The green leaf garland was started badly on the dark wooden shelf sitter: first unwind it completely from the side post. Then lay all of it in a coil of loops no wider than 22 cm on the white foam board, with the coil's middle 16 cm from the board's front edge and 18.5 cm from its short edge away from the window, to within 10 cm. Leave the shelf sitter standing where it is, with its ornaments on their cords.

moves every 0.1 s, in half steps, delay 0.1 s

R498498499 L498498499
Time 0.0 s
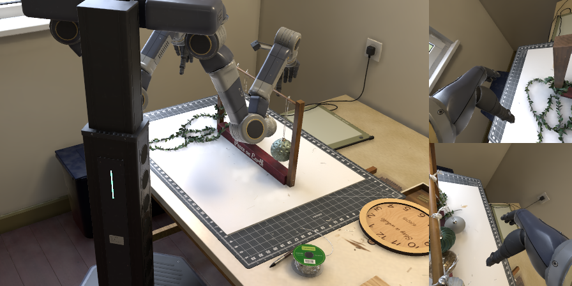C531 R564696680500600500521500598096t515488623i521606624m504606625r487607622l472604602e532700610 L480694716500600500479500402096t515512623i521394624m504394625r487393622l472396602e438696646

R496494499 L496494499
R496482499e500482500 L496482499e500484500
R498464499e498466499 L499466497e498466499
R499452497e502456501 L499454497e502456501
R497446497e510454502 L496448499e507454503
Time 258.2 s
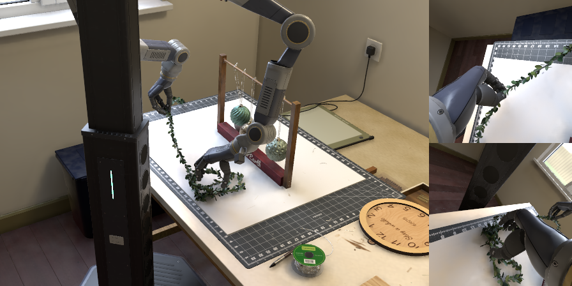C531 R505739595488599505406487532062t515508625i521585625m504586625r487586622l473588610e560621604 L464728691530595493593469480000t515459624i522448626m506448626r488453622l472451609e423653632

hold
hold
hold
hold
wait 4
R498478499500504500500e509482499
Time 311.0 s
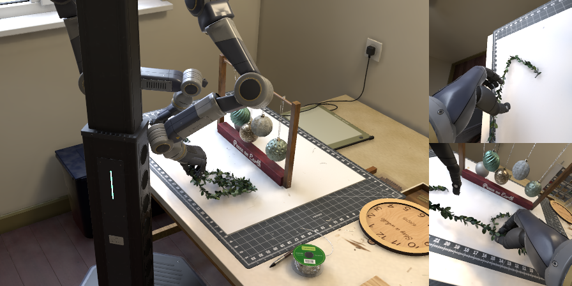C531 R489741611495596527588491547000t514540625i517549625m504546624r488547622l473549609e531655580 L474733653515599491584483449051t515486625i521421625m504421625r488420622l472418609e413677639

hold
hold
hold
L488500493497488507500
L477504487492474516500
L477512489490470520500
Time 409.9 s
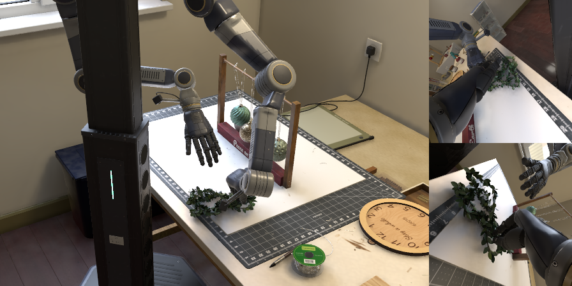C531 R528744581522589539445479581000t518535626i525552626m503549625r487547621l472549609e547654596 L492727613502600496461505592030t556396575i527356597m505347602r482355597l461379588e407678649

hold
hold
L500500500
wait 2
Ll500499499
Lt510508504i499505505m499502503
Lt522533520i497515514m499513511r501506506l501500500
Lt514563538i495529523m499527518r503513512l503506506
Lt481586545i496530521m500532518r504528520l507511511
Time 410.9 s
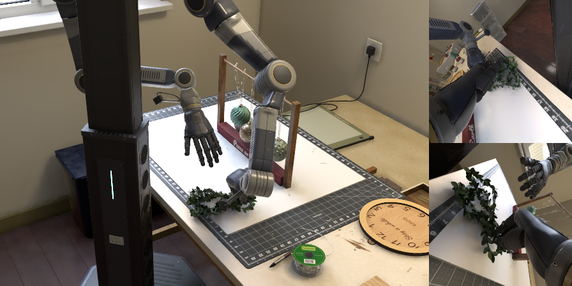C531 R528744581522589539445479581000t518535626i525552626m503549625r487547621l472549609e547654596 L492727613502600495461505592034t565405580i526362603m504350605r482356599l461378587e408678649

Lt442587531i497520512m500530512r504527518l509512511
Lt449559513i499513506m500522506r503523511l508512510
Lt465531499r501513505l505508506
Lt486511497
hold
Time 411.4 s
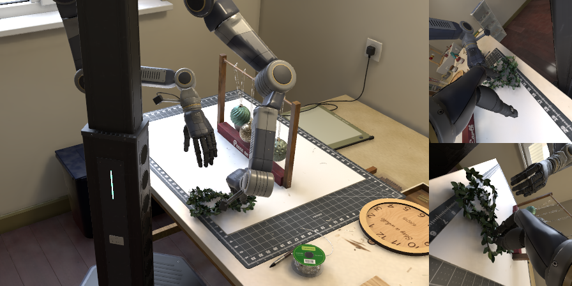C531 R528744581522589539445479581000t518535626i525552626m503549625r487547621l472549609e547654596 L492727613502600495461505592096t525506625i521392623m504390625r487389620l471393600e408678649

L498504488499496502500r500501500
L500516461500486506500
L502530436499476513500e508498486
L504540424499472514500
L504548431498474510500
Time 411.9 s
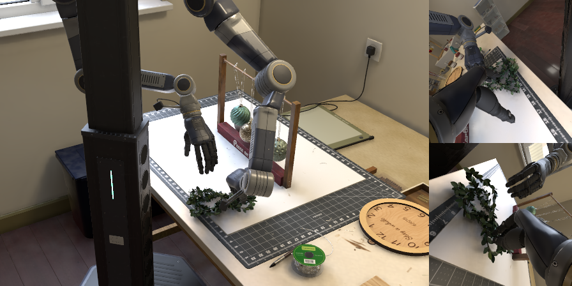C531 R528744581522589539445479581000t518535626i525552626m503549625r487547621l472549609e547654596 L492731605497600495451503587096t515512623i521394624m504393625r487393621l472396602e409678647

L503556454500484506500
L503558477499492502500
L501550492
L498540499500500500500
L499532502
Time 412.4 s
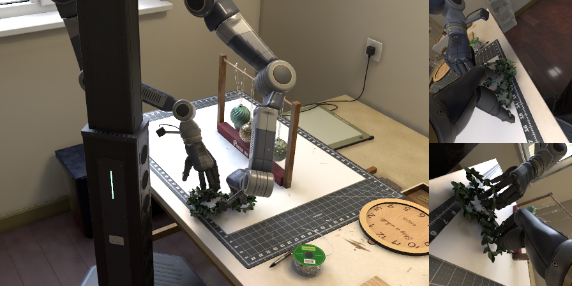C531 R528744581522589539445479581000t518535626i525552626m503549625r487547621l472549609e547654596 L493745593492599494440500580096t515512623i521394624m504393625r487393621l472396602e413677645

L496524505500504500500
L491512518499514497500
L488502530499520497500
R496500499 L488500536500522500500
R496500499500498500500 L490498535500520500500
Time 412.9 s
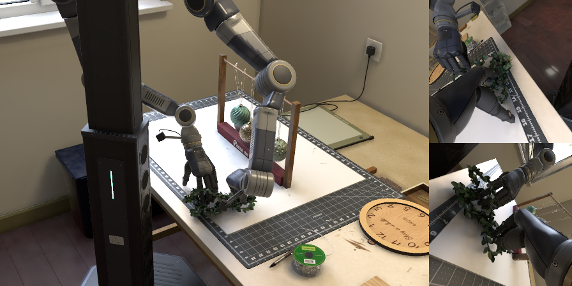C531 R528744581522589539445479581000t518535626i525552626m503549625r487547621l472549609e547654596 L492751597492600494447501585096t515512623i521394624m504393625r487393621l472396602e415677645

R499496502500494500500 L496498533500516500500
R502494505501492498500 L500500532500512500500
R501494503500490500500 L505500532500508500500
R499494502500490500500 L509500532502504501500
R501494503500492500500 L512498529502502501500
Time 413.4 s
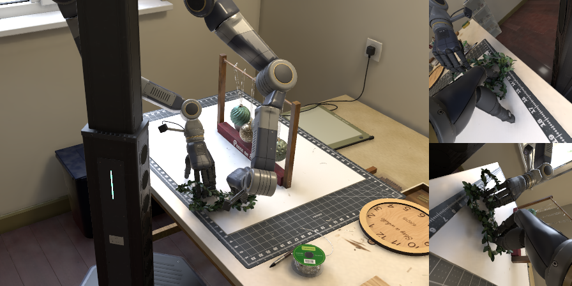C531 R528743581521589540441479578000t518535626i525552626m504549625r487547621l472549609e548654597 L491751605491600495459501591096t515512623i521394624m504393625r487393621l472396602e417676647

R501494503500492500500 L512500529500502500500
R499494502500490500500 L513500527
R499496502500492500500 L513498522
L506498511
L501500503
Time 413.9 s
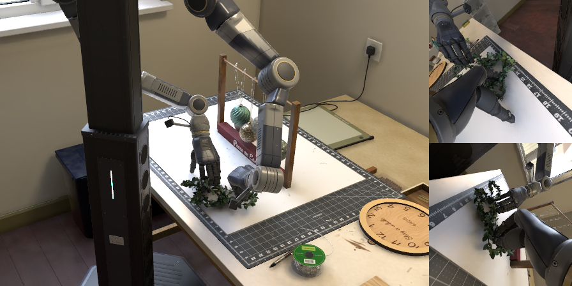C531 R529742582517589542434478572000t518535626i525552626m504549625r487547621l472549609e549653600 L495750614491600496461500592096t515512623i521394624m504393625r487393621l472396602e421674649

hold
hold
hold
hold
R499496502500492500500 L505498509
